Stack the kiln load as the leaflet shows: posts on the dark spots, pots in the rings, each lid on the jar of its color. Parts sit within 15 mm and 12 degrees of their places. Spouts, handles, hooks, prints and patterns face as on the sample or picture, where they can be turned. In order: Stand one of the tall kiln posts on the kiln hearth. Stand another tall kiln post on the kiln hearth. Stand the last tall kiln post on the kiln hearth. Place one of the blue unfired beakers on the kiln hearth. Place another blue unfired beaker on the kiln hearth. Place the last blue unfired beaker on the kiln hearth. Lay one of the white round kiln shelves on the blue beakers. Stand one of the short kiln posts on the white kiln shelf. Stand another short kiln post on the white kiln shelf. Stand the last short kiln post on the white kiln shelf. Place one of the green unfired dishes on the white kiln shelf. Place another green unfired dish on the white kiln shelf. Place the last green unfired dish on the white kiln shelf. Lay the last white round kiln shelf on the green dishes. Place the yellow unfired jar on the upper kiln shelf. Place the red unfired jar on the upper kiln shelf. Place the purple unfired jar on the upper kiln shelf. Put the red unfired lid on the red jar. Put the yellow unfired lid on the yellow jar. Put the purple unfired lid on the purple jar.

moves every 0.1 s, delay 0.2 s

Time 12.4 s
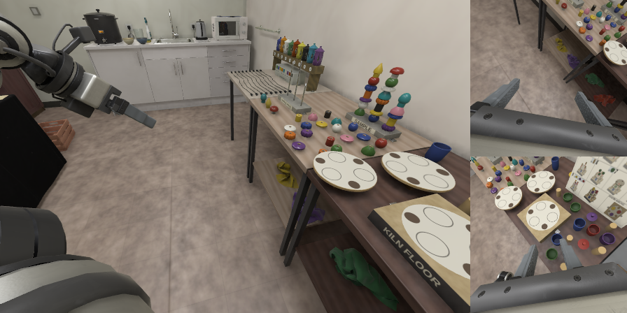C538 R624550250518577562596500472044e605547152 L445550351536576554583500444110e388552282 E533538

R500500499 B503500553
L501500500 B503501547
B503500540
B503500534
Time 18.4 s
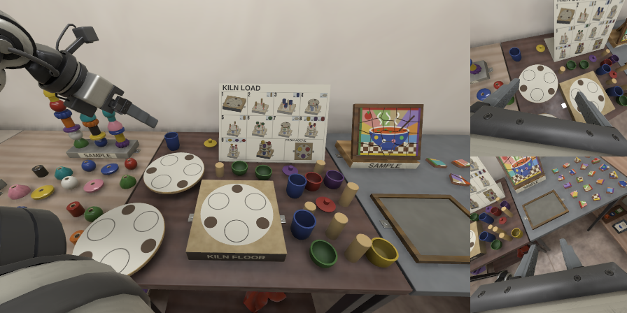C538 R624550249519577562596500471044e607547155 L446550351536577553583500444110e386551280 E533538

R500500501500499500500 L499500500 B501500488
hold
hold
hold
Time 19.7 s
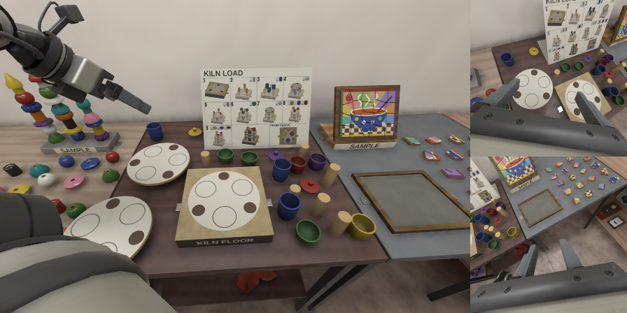C542 R624548252517577562597500474044e608546158 L443548350535577554584500446110e385550278 E532542

hold
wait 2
L506502500500500500460
L514504500500500500460
L526507500500500500460
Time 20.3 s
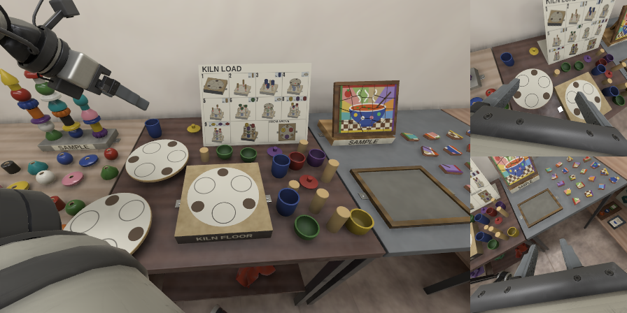C542 R624548253517577562597500474044e609546158 L444549350534576554585500447089e385549278 E532543

L537511500500500500476
L545513500499501501500
L549515500499502501500
L550515499499502501500
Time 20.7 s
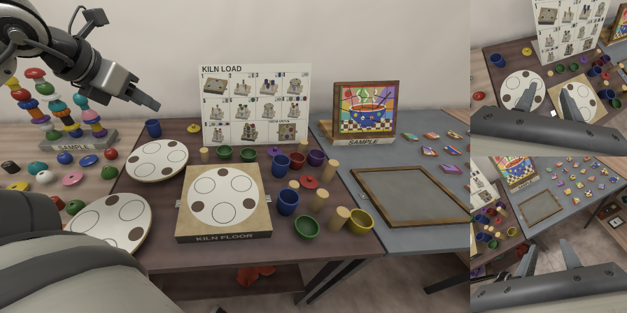C542 R624548253517577562597500474044e609546158 L459553350534577554584500446046e386543286 E532543

L550515499498502501500
L550515499498503501500
L550515500498503501500
L549515500498502501500
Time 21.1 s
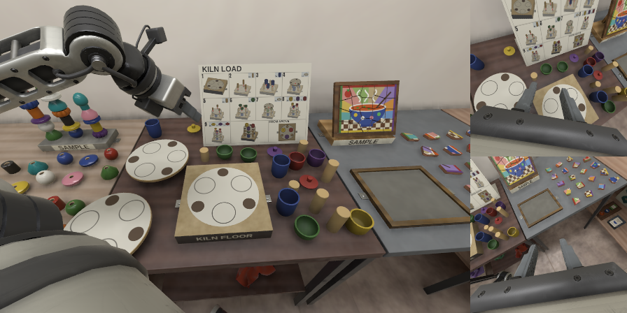C542 R624548253517577562597500474044e609546158 L481560350534579551582501443046e394532304 E532542

L549515500498502501500e540477539
L550515499498503501500
L550514499498503501500
L550516499498503501500
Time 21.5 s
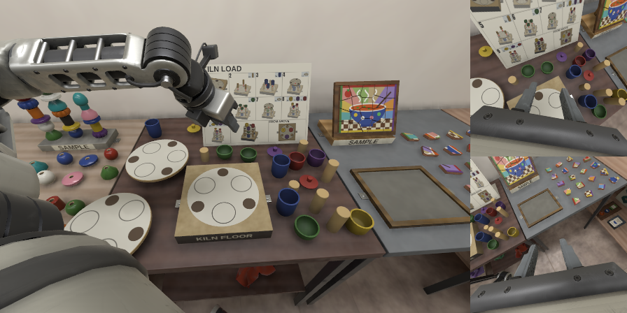C542 R624548253517577562597500474044e609546158 L503566350534581547580500440046e412522321 E532543

L549515500498503501500
L549514500498503501500
L550514499498502501500e553496515
L550515499499502501500e553498511
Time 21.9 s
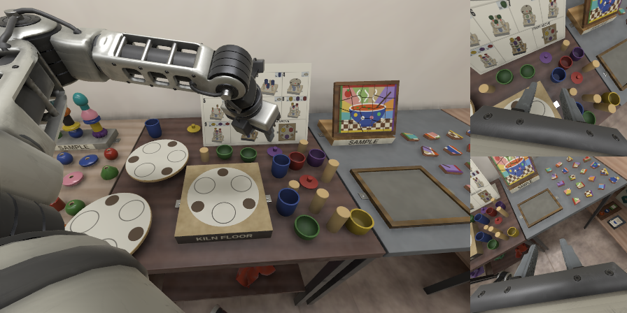C542 R624548253517577562597500474044e609546158 L525573349534584543578500437046e435520332 E532543

L550515500499503501500e551502507
L549515500498503501500
L549515500498502501500
L549515500499502501500
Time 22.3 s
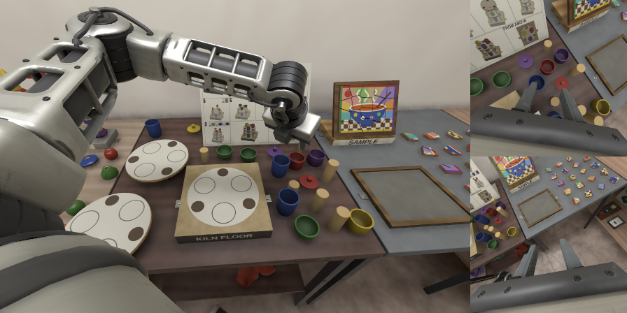C542 R624548253517577562597500474044e609546158 L547580349534586539576500434046e458520335 E532543

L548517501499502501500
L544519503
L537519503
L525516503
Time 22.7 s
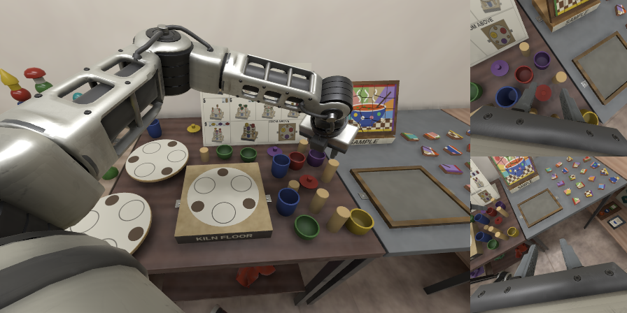C542 R624548253517577562597500474044e609546158 L568588349533587537574500433046e479526332 E532543

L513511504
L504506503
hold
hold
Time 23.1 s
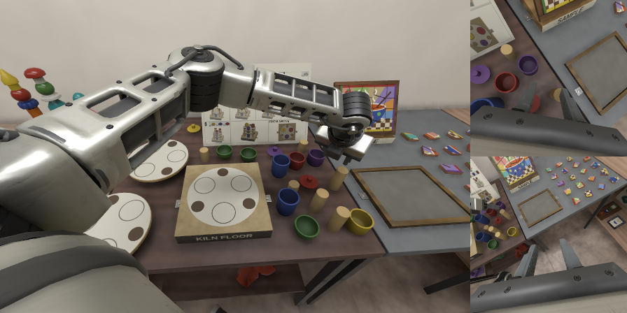C542 R624548253517577562597500474044e609546158 L576593350533587537574500433046e487530330 E532543

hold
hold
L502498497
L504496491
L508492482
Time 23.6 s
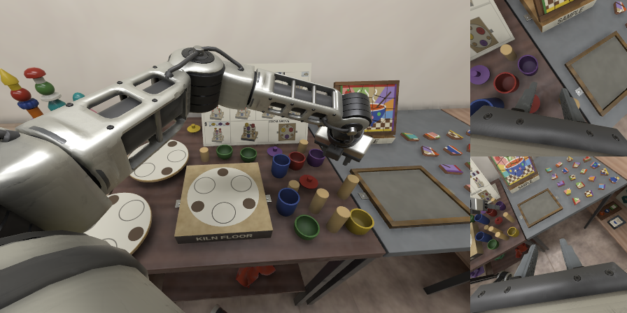C542 R624548253517577562597500474044e609546158 L575593350534587537574500433046e487530330 E532543

L511490475
L513495472
L512503475e515498492
L508509483e511501494
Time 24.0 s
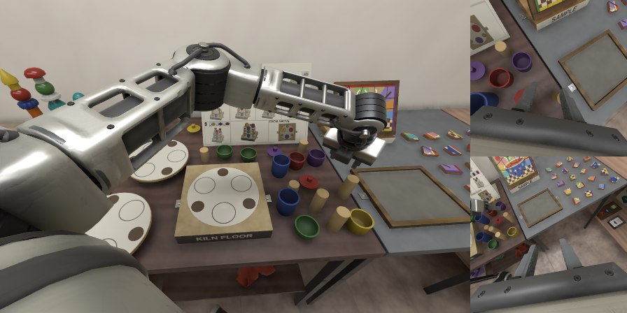C542 R624548253517577562597500474044e609546158 L579590341534587537574500433046e491529327 E532543

L504509492
L501506498
hold
L500500500
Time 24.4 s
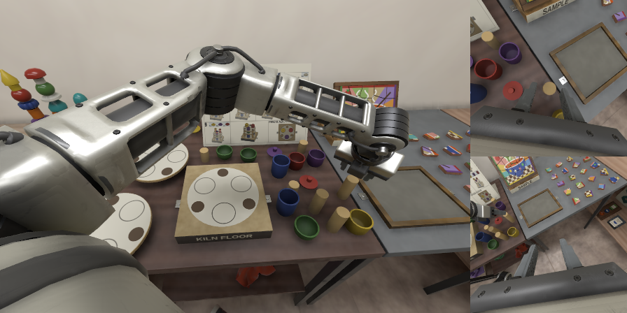C542 R624549253517577562597500474044e608546158 L582594335534587537574500433046e494530326 E532542

hold
L500501500
L502506501
L503513502
L504518503
L504519503
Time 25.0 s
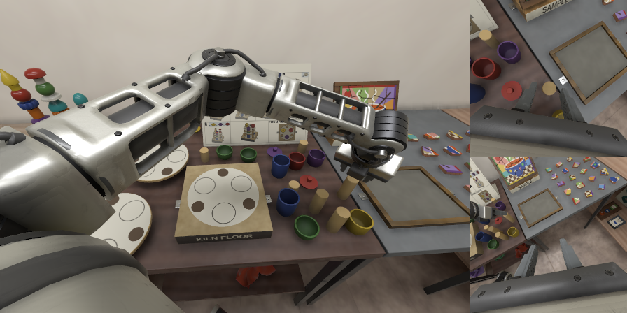C542 R624549253517577562597500474044e608546158 L583596335534587537574500433046e495531325 E532543

L504516503
L503512502
L502508501
L501505500
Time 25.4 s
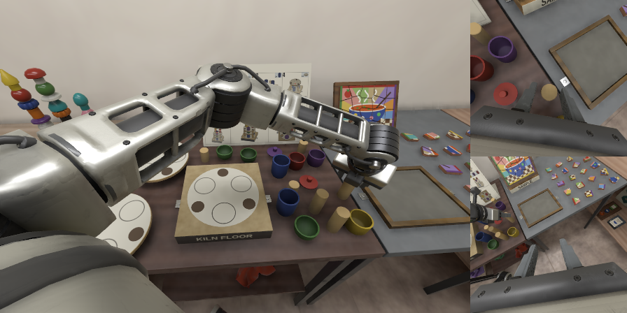C542 R624549253517577562597500474044e608546158 L584603336534587537574500433046e497536324 E532543

hold
hold
hold
L500499500500500500479
